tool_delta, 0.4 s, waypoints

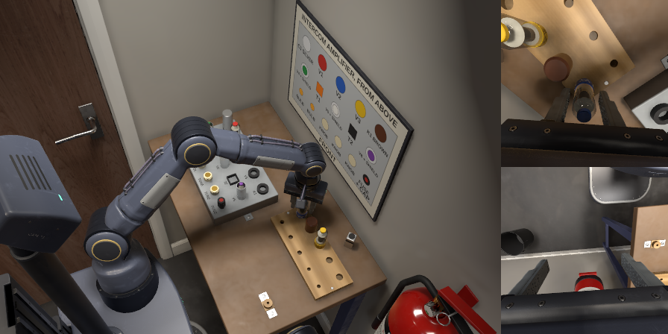R 87 1002 214, 0 100 1, -41 0 91, 110. L 150 1163 735, 0 100 1, -94 0 35, 43. Camera 1224, 0 80 60, 100 0 0

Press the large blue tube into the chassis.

R500500500 L500500498500500500457
